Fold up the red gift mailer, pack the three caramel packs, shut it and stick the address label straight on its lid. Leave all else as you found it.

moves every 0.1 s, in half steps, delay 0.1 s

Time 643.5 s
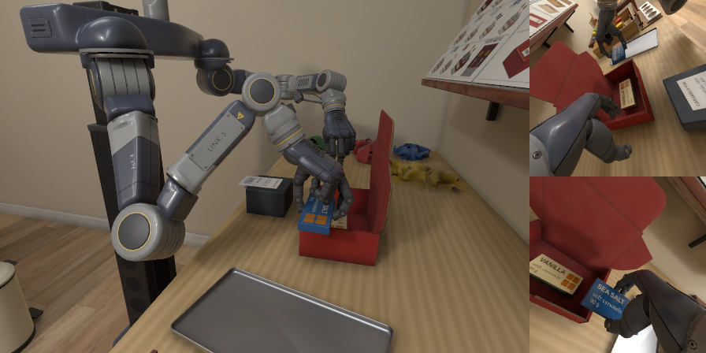C520 R527561379499600500596501472050t515514624i524578625m506579625r490542556l478541551e452562358 L545560448500600500494500600059t515490624i523416625m506416625r491459566l479461560e518515545

R550510621e576482539
R542512619e570482545
R524508581
R505502529
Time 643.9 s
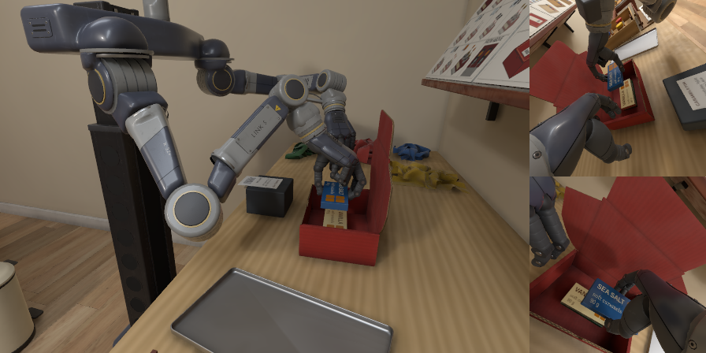C520 R540564405499600499597501475050t515514624i524578625m506579625r490542556l478541551e470557366 L545560448500600500494500600059t515490624i523416625m506416625r491459566l479461560e518515545

hold
R497498495502500499500
R499500498
R500520500
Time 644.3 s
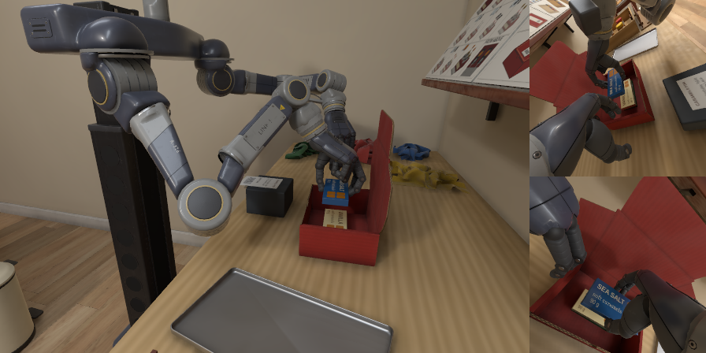C520 R541564409499600500597500475050t515514624i524578625m506579625r490542556l478541551e472557368 L545560448500600500494500600059t515490624i523416625m506416625r491459566l479461560e518515545

R502542499
R501554497
R499556498
R499548498
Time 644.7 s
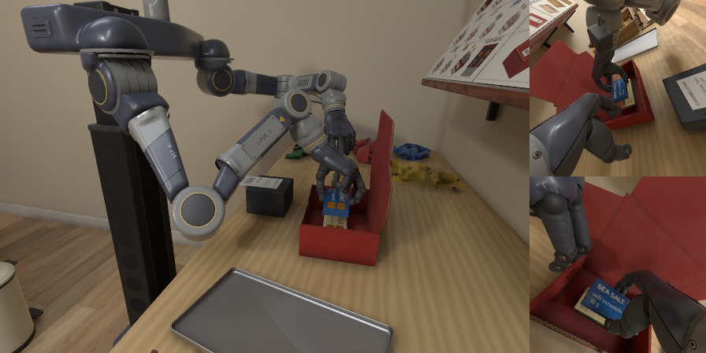C520 R541572409499600500597501475050t515514624i524578625m506579625r490542556l478541551e467561369 L546560448500600500494500600059t515490624i523416625m506416625r491459566l479461560e518515545

R499538498
R498526501
R497516499
R497508499e497500495
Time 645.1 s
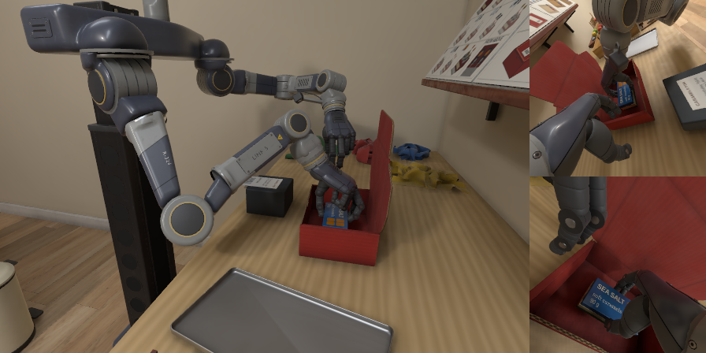C520 R542581409499600500597501475050t515514624i524578625m506579625r490542556l478541551e462565370 L545560448500600500494500600059t515490624i523416625m506416625r491459566l479461560e518515545

hold
hold
R497502499t501516498i499493499m500493498r500501500
Rt500507500i500497500m500497500
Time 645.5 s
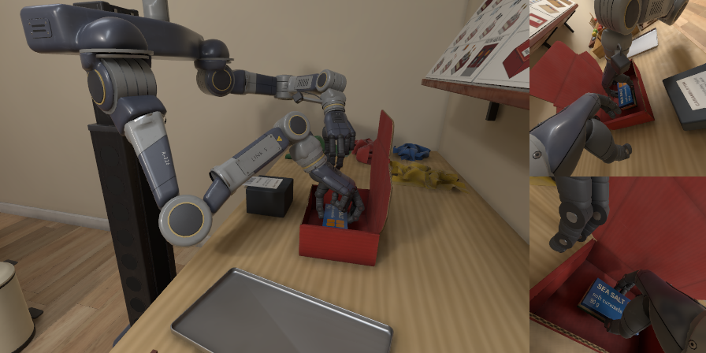C520 R542582409500600500597500475050t515514624i524578625m506579625r490543556l478541551e462565370 L545560448500600500494500600059t515490624i523416625m506416625r491459566l479461560e518515545

R497500499t500499500i500501500m500501500r500499500
R497496499t500498500i500502500m500502500r500499500
R497488499t500497500i500503500m500503500
R497474499t500497500i500504500m500504500
R497440499t500497500i500503500m500503500
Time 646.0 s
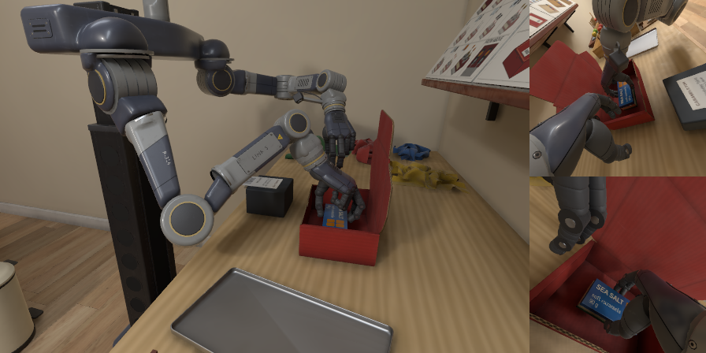C520 R542580409499600500597500475056t515511625i524581625m507581625r490542556l478541551e462565370 L546560448500600500494500600059t515490624i523416625m506416625r491459566l479461560e518515545

R498414497500496500500t500499500r500500503l500500502
R492432482504474500500r500499504l500499503
R483466463510450501500r500497505l501498506e469494458
R477482453513442502500r500499506l500499503e453498455
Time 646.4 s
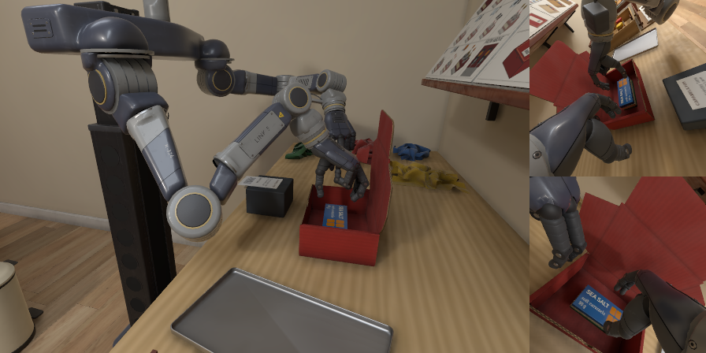C520 R541566406499600502599501489060t515509624i524584625m507584625r490541559l478541553e467560367 L546560448500600500494500600059t515490624i523416625m506416625r491459566l479461560e518515545

R478482450513440502500 L497498490500498500500
R478482446514440504500r500501503l500500502 L496500454500484500500
R477480437515444503500r500500502 L496502414500470500500e542470436
R474478416521456504500r500500502 L496502394500466500500
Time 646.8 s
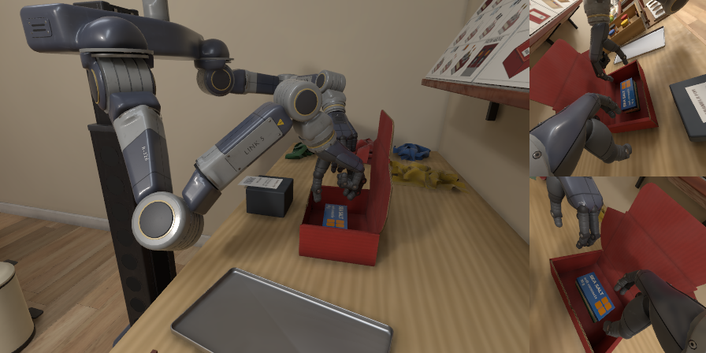C520 R536562395494599510594502534060t515509624i524584625m507584625r490541564l478540557e459559358 L545560441500600500486500599059t515490624i523416625m506416625r491459566l479461560e520514543

R467476396524472509500l500500502 L492504391500468500500
R465474388524486514500 L485518398499476498500e534490404
R470474388527498514500 L481536412499486498500e524504414
R489476398531510514500l501500501 L487566445e512528437
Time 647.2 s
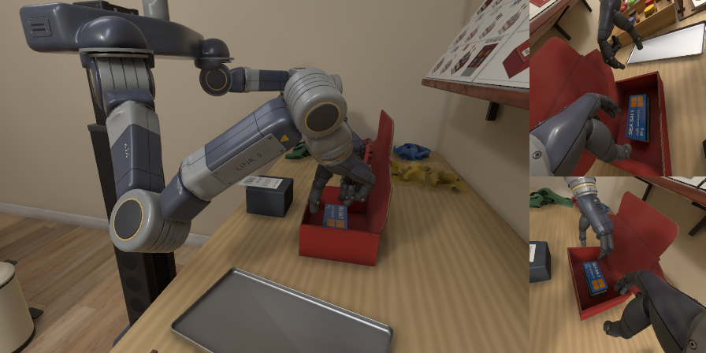C520 R529557372484595527586500551060t515509625i524584625m507584625r490540566l478540559e454554350 L543563418500600501466499594059t515490624i523416625m506416625r491459566l479461560e529508523

R513480411537520516500 L494588478e502546471
R541484439540530516500 L498574497e498542485
R563492466540538514500 L498546501
R571498479540542514500 L498520504
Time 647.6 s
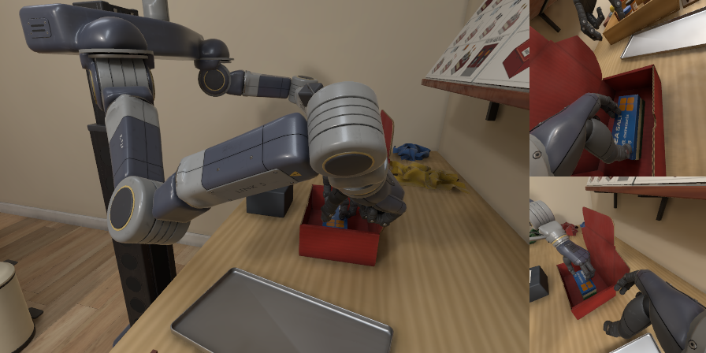C520 R534552356482581556594498534060t515509625i524584625m507584625r490540566l479540559e457547345 L542578412500600500465500594058t515490624i523417625m506417625r491459566l479461560e531515515

R574502487542542513500 L497520506t500500501
R577512497546540508500
R577520506548538502500 Li501499501
R577526513548538502500 Lm501498501
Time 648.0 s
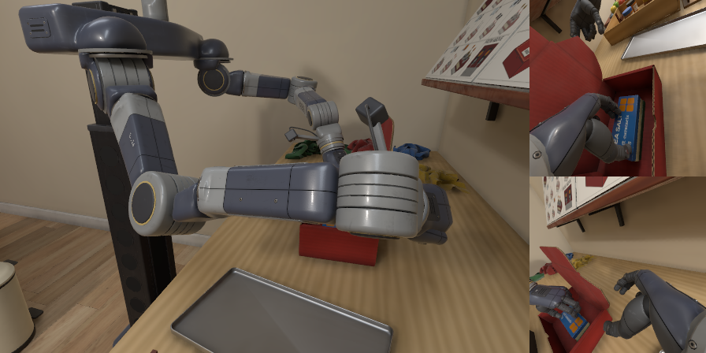C520 R551552354498555584600498504060t515509625i524584625m507584625r490540566l479540559e463546349 L542578412500600500465500594058t515490624i523417625m506417625r491459566l479461560e531516514

R572526516545534502500 Li501498501
R544518512528522500500 Li501497500
Lm500498501
R502502503502502499500 Li501497500
